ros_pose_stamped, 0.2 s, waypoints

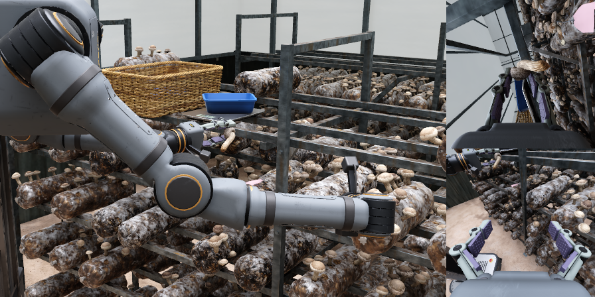R 583 -42 1118, -7 96 -29, 100 5 -9, 106. L 439 379 1178, 88 48 2, -13 28 -95, 33. Camera 227 -1112 1539, 13 96 -26, 99 -13 1
right_pose: {position: {x: 0.5833, y: -0.0422, z: 1.1184}, orientation: {x: -0.572, y: -0.563, z: -0.386, w: 0.456}}
right_gripper: {position: 0.1060}
left_pose: {position: {x: 0.4390, y: 0.3793, z: 1.1780}, orientation: {x: -0.538, y: 0.445, z: -0.263, w: 0.666}}
left_gripper: {position: 0.0332}

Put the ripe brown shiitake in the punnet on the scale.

right_pose: {position: {x: 0.5834, y: -0.0420, z: 1.1183}, orientation: {x: -0.572, y: -0.563, z: -0.386, w: 0.455}}
left_pose: {position: {x: 0.4675, y: 0.4090, z: 1.2470}, orientation: {x: -0.538, y: 0.433, z: -0.181, w: 0.700}}
left_gripper: {position: 0.0323}
